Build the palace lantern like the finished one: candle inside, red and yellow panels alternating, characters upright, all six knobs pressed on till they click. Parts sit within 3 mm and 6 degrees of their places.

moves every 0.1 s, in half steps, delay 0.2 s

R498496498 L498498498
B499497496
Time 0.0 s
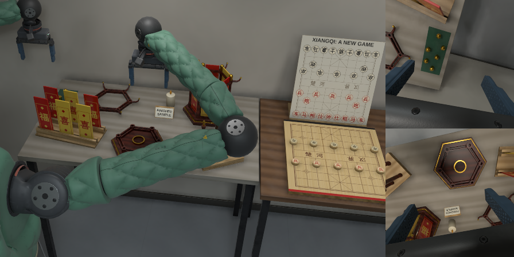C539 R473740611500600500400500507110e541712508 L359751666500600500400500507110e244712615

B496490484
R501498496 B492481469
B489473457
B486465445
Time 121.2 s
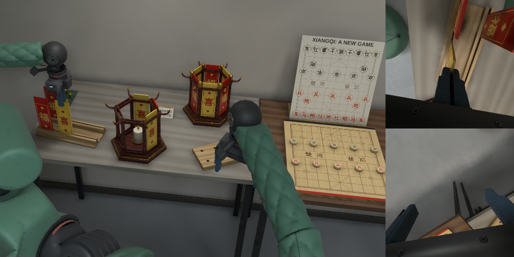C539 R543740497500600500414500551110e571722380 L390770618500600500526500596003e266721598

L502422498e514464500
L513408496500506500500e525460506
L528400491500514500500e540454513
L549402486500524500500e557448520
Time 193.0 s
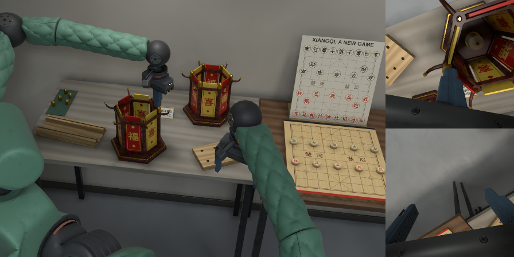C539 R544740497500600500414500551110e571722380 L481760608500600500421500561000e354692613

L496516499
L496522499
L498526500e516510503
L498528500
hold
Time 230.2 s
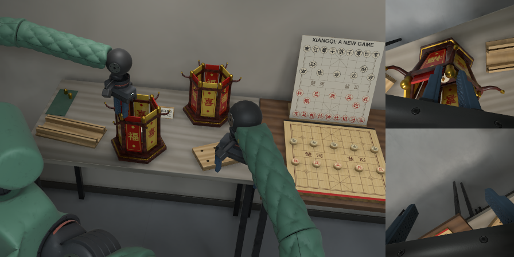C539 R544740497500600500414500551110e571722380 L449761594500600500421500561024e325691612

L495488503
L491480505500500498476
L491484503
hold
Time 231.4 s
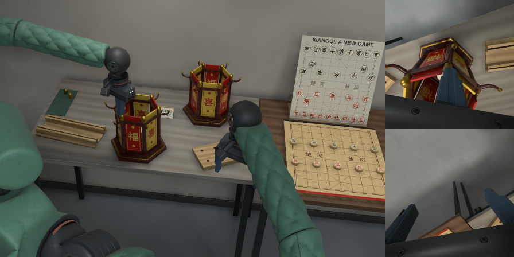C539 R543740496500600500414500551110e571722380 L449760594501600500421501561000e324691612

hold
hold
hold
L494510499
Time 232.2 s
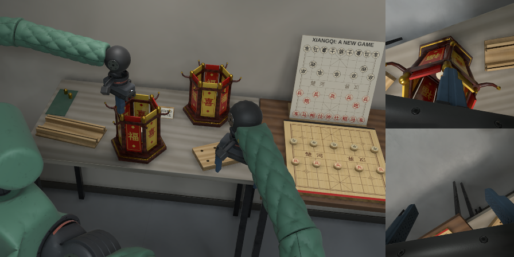C539 R544741497500600499414500551110e571722380 L448758596500600500421500561000e323691612

L436496576e447528501
L432522588e446542505
L434530588e451542504
L436530584e455538502
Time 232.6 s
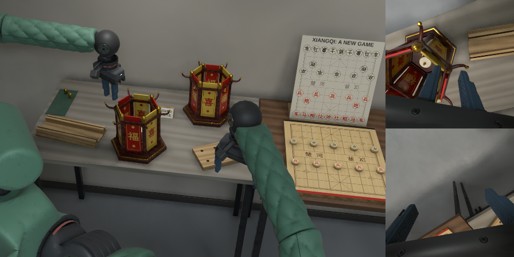C539 R543740496500600500414500551110e571722380 L437753610500600500421500561030e312692610

L435530582e455538500
L433528580e459540501
L430530585e462538499
L435530582e470532499
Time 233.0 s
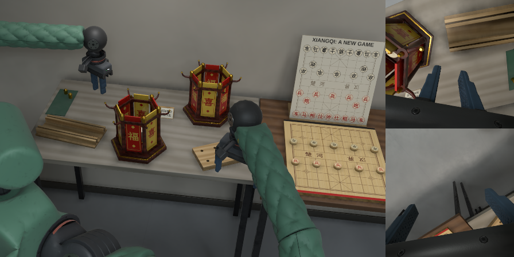C539 R544740497500600500414500551110e571722380 L423760629500600500421500561030e299700609

L434530586e472534499
L435528582e478530500
L433530584e478530500
L435530580e484528501
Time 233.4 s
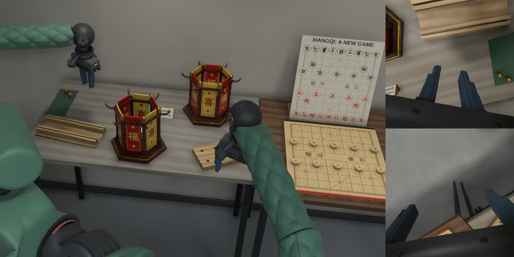C539 R544740497500600500414500551110e571722380 L408767648500600500421500561030e289708608

L433530584e487528502
L434528584e493524503
L437532582e497524506
L442544575e503526509
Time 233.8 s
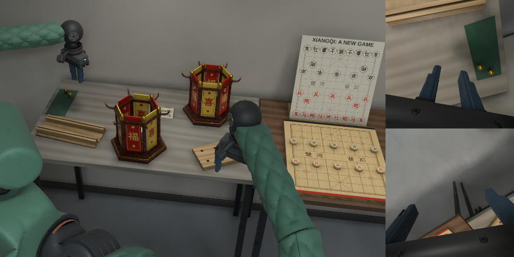C539 R543740497500600500414500551110e571722380 L394774667500600500421500561030e283714607

L448558566e505526509
L458580552e508530512
L472588532
L485576516
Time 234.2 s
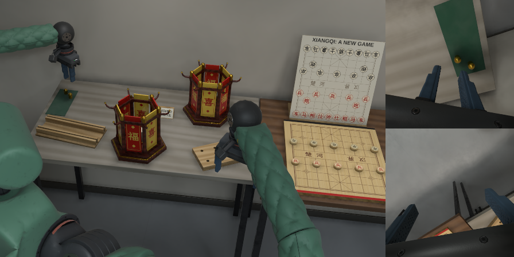C539 R543740497500600500414500551110e571722380 L382786683500600500421500561030e280720607

L495548503
L500522498
L500508498
hold
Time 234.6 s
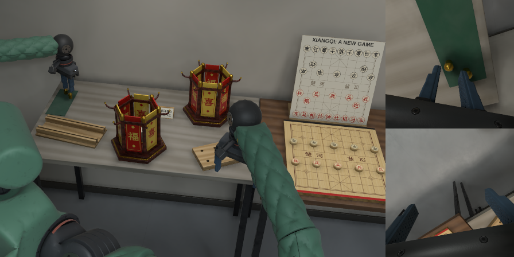C539 R543740497500600500414500551110e571722380 L379801687500600500421500561030e280726609

hold
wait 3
L502496498
hold
hold
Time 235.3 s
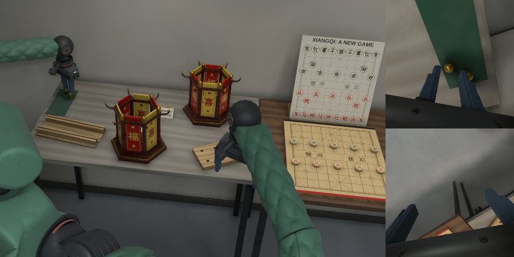C539 R543740497500600500414500551110e571722380 L379801687500600500421500561030e280727609

hold
L498508498
L498520498498502502500
L498526500
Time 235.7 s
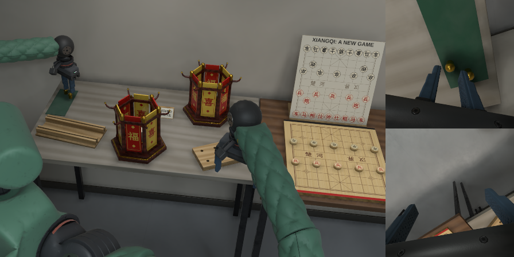C539 R543740497500600500414500551110e571722380 L380801687500600500421500561030e281727609

L500524500500500500500e517504509
L498514498
L498500498
hold
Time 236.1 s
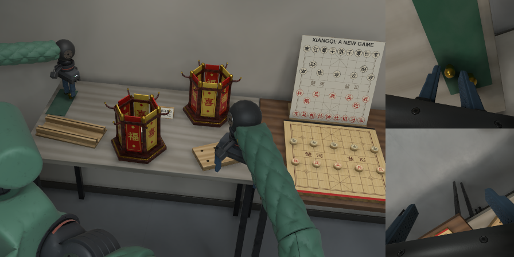C539 R543740497500600500414500551110e571722380 L380807687500600499421500562030e282728610

L498498498500500500470
hold
hold
L500496500
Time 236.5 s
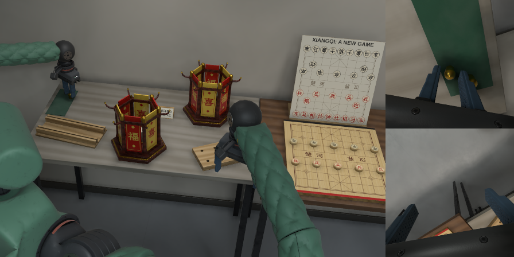C539 R543740497500600500414500551110e571722380 L380807687500600500421500562030e282728610

hold
hold
hold
L498476498
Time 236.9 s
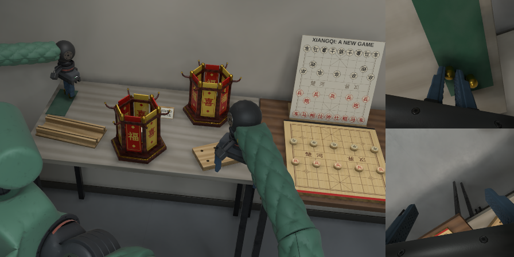C539 R543740497500600500414500551110e571722380 L380807687500600500421500562016e282728610

L503454492
L524434480
L545420465e525468506
L562422450e531462508
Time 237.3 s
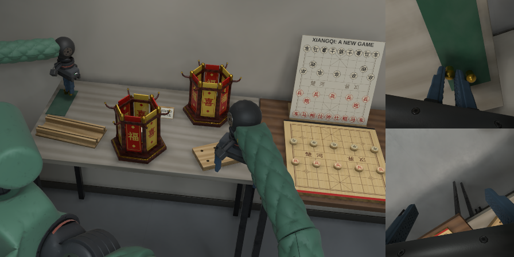C539 R543740497500600500414500551110e571722380 L381801686500600500421500562016e281727609

L569436443e537468511
L575444440e544472514
L575448440e546472514
L574450440e550474515
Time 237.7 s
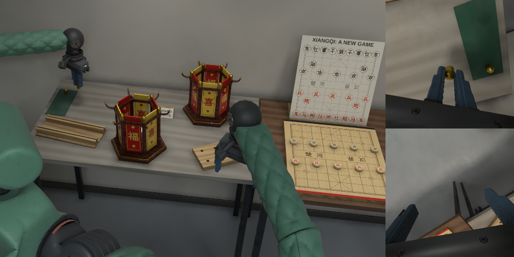C539 R543740497500600500414500551110e571722380 L395786675500600500421500562016e286719610

L574448440e552472513
L576446438e557466512
L576448438e559468512
L575448440e561472513
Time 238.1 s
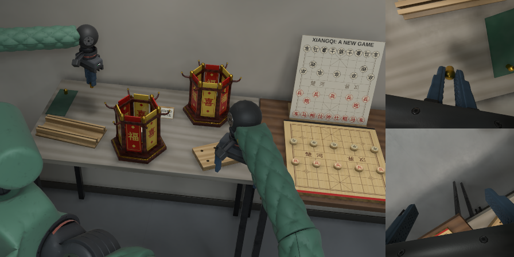C539 R543740497500600500414500551110e571723380 L412775662499600500421500562016e294713612

L574448440e563468509
L571448441e566466507
L576446438e570466506
L576448438e572466505
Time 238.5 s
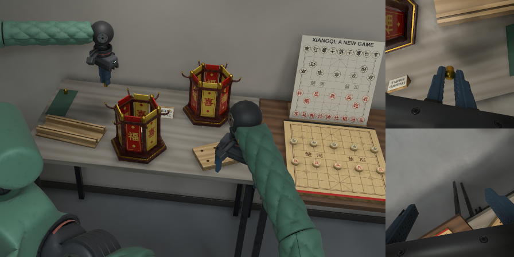C539 R544740497500600500414500551110e571722380 L429764648499600500421500562016e306705613

L574454440e575468503
L574468440
L569488443
L545514463
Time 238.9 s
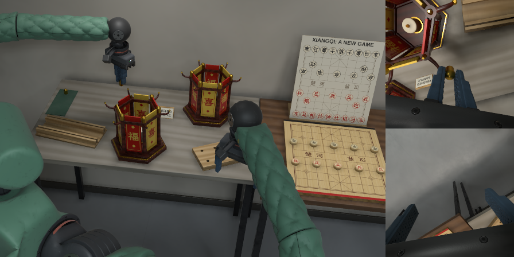C539 R544740497500600500414500551110e571722380 L446754635499600500421500562016e320696613

L517530485
L499524496
L496508499e512502502
hold
